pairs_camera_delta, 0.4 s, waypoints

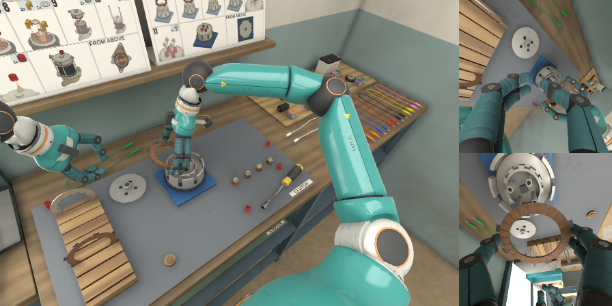R -163 3 685, -39 75 53, 43 66 -61, 105, tips 0 -63 146, 12 60 147, -12 59 147. L -306 24 578, 22 30 93, 28 -93 23, 13, tips 0 16 145, 12 -15 147, -12 -14 146. Base. Camera 692, 9 -68 -73

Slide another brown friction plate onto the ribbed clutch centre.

R: position x=+28 y=-2 z=+46 rotation rx=+8.3 ry=+20.1 rz=-6.2 grip=-15 thumb thumb_x=+0 thumb_y=+3 thumb_z=+1 index index_x=+0 index_y=-1 index_z=+0 middle middle_x=+0 middle_y=-4 middle_z=+1 | L: position x=-55 y=+19 z=+10 rotation rx=-13.5 ry=-21.0 rz=-19.3 grip=-1 thumb thumb_x=+0 thumb_y=+0 thumb_z=+0 index index_x=+0 index_y=+1 index_z=+0 middle middle_x=+0 middle_y=+0 middle_z=+0
